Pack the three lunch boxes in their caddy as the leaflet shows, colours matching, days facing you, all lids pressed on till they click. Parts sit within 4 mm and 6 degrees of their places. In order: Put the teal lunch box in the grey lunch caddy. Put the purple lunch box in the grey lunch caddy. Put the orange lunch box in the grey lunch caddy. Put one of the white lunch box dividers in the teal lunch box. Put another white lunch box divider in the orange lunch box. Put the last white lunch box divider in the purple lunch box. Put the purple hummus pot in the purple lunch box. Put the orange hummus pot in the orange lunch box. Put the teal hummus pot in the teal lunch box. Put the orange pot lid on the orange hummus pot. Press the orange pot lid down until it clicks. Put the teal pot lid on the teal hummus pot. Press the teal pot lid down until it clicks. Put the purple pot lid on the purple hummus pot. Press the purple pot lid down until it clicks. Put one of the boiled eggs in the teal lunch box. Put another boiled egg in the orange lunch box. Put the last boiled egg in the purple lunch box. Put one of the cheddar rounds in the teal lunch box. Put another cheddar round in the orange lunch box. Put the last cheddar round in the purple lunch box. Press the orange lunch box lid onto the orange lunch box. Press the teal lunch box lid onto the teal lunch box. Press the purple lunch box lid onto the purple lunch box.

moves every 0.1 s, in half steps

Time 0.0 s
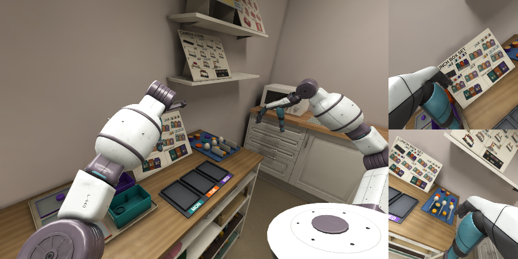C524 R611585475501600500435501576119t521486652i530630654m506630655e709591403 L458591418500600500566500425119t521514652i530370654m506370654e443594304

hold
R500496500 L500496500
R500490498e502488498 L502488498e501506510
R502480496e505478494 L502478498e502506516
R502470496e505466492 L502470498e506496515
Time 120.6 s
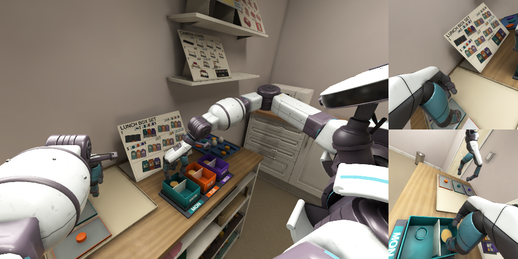C524 R487632414502600500406502466017t521532653i523585655m509554593e602549485 L417617374500600500542500409043t522474653i534410655m509410654e469556245

R498524500t500502500i500499500e504518504
R498526500t500505499i500496499m500500498e502518504
R498520500t500499500i500499500m500499500e496508500
R502524500t500502499i500497499m500500499
R500514500t501505499i501495499m500500496
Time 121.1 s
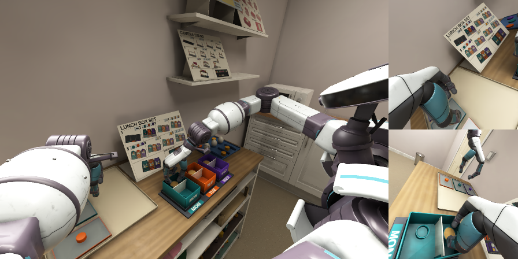C524 R487638414500600499406500466012t521536653i523581654m509554592e602552485 L417617374500600500542500409043t522474653i534410655m509410654e469556245

R500512500t500499500i500502500m500500501
Rt500501500i500500501m500500501
R500502500t500502500i500498500m500500498
R502500500t500504499i500495499
R504500500m500500496
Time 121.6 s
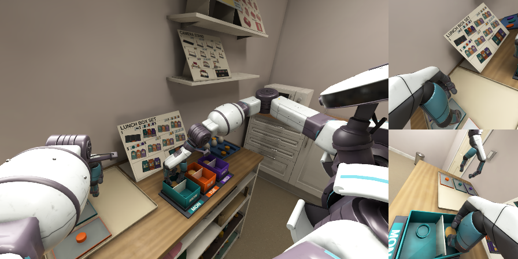C524 R487640414500600499406500466007t522539652i523578654m509554589e602553485 L417617374500600500542500409043t522474653i534410655m509410654e469556245

R504500500t500501500i500499500m500500496
R504500500m500500496
Rt500500501i500501500m500500498
Rt500499500m500500501
R502496500t500498500m500500502
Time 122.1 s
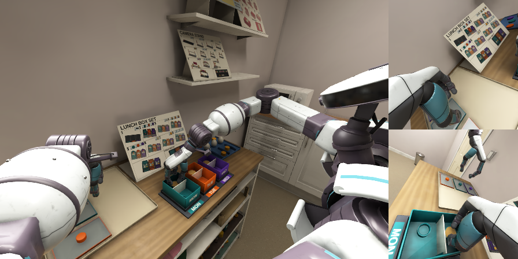C524 R488640414500600499406500467007t522539653i524579654m509554585e602553485 L417617374500600500542500409043t522474653i534410655m509410654e469556245

R500488500t500497500m500500503
R500478500t500496501i500502501m500500507
R500472500
R500480500m500500503
Rm500500501
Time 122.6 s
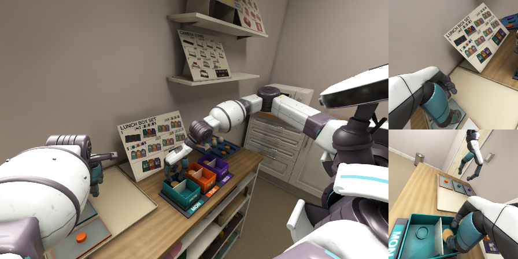C524 R488635414500600499406500467012t522535653i524581655m509554592e603551485 L417617374500600500542500409043t522474653i534410655m509410654e469556245

R500500500
R500496500
R500486500
R502478500500500502500
R502484500
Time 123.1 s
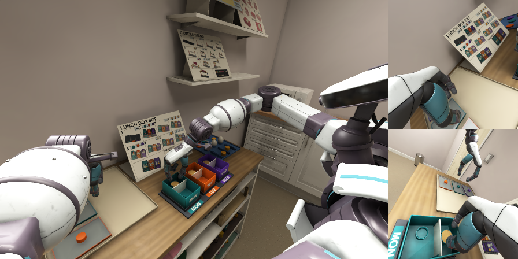C524 R488633414500600499406500466013t521534653i524581655m509554593e604550486 L417617374500600500542500409043t522474653i534410655m509410654e469556245

R500494500
hold
hold
R503486508t500499500i499502500
R508474517500502500500t500495500i499505500
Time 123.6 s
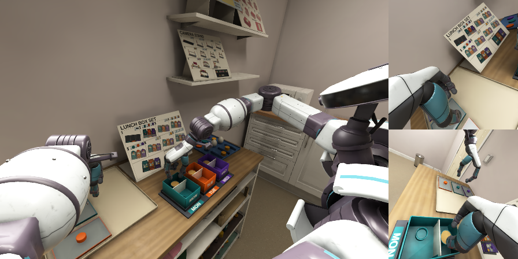C524 R488631414500600499406499466013t521534653i523582655m509554593e605549486 L417618374500600500542500409043t522474653i534410655m509410654e469556245

R518474538498504500500t500492500i499508500e535484510
R530486561498506498500t500490500i499510500
R543488589498508500500t500489500i499511500
R551488608498508500500t500490500i499510500e594506526
R554488616498510500500e596506522
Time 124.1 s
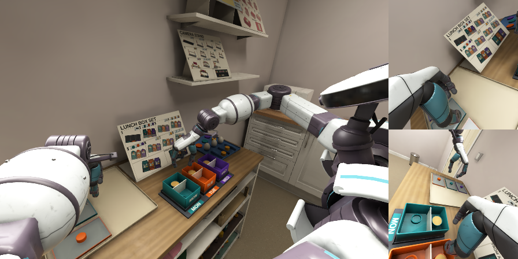C524 R497626433499600498404499472035t521520654i522597655m509554593e622548491 L417618374500600500542500409043t522474653i534410655m509410654e469556245

R552488616498510498500e591508518
R548492616498510498500e583510513
R544494617498510498500e574512508
R540500619496510498500e562514504
R533504622496510498500
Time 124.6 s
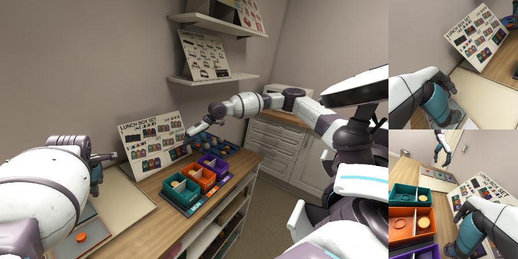C524 R509624464500600495402499481039t521517654i521599655m509554593e644552494 L417617374500600500542500409043t522474653i534410655m509410654e469556245

R529508624498512500500
R527516624500512498500e534520502
R521514625500510498500e522514500
R517518622498510498500e510520501
R515518624498510500500e500522502
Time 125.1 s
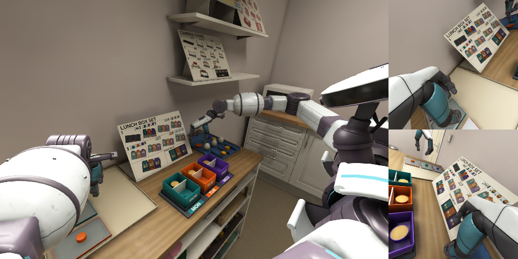C524 R515626494500600493401500489039t521517654i521599655m509554593e651557495 L417617374500600500542500409043t522474653i534410655m509410654e469556245

R517522620500510500500e498522502
R515516608500510500500e492516501
R513516590500508500500e488512501
R507528565502506498500e486516501
R506540543502504498500e488520501
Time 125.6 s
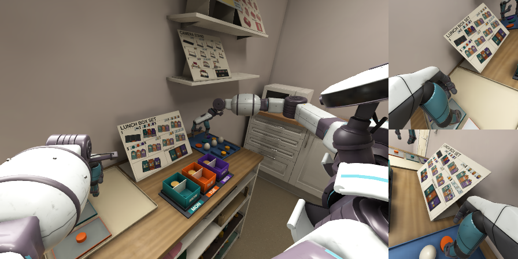C524 R518631522500600491400500497039t521517654i521599655m509554593e649563495 L417617374500600500542500409043t522474653i534410655m509410654e469556245

R502548522
R501544508
R502532500
hold
hold
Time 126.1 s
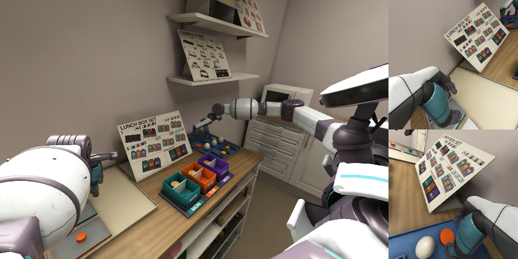C524 R519641526500600491400500499039t521517654i521599655m509554593e648567495 L417617374500600500542500409043t522474653i534410655m509410654e469556245

hold
R498520498500502500500
R500538498500502502500
R500546498
R500536502e496508500
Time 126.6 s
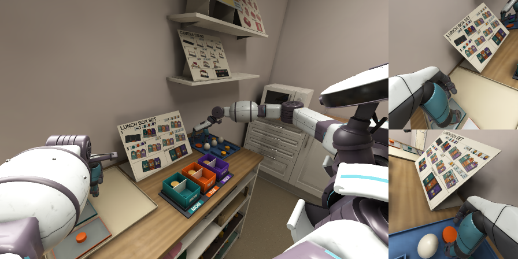C524 R519646526500600491400500499039t521517654i521599655m509554593e648570495 L417617374500600500542500409043t522474653i534410655m509410654e469556245

R500522500e498504500
hold
hold
Rt500504500i500498500
Rt500507500i500495500
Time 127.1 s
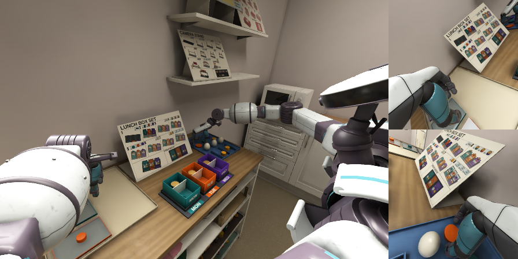C524 R519650526500600491400500499039t521517653i521599655m509554593e647571495 L417617374500600500542500409043t522474653i534410655m509410654e469556245

Rt500511500i500491500
Rt500512500i501490500
Rt500504500i501494500
Rt500500499
Rt501504499i501494499m500500498
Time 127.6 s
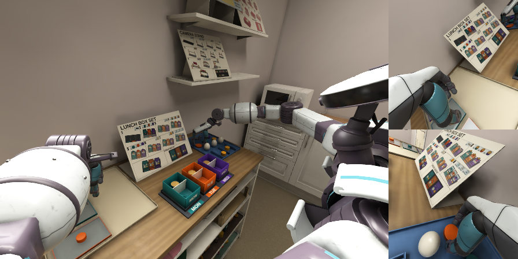C524 R519650526500600491400500499027t521525654i522591655m509554593e647571495 L417617374500600500542500409043t522474653i534410655m509410654e469556245

Rt501506499i501493499m500499496
Rt501508499i501493499
Rm500500496
Rt501507499m500500496
Rm500500496
